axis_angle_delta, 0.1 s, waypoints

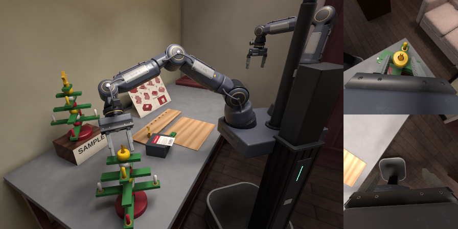R 407 -179 377, 0 0 -100, 0 -100 0, 110. L -128 747 269, -67 -10 -73, -14 99 0, 52. Base. Camera -653 719 656, 86 -24 -45, -28 -96 -1

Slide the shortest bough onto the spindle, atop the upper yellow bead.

right position: 0.0 0.0 0.0; rotation: 0.93 -0.38 -0.03 0.1
left position: 3.5 -0.5 2.2; rotation: 0.37 0.93 0.07 0.5; gripper: 3.9
base: 0.0 0.0 0.0
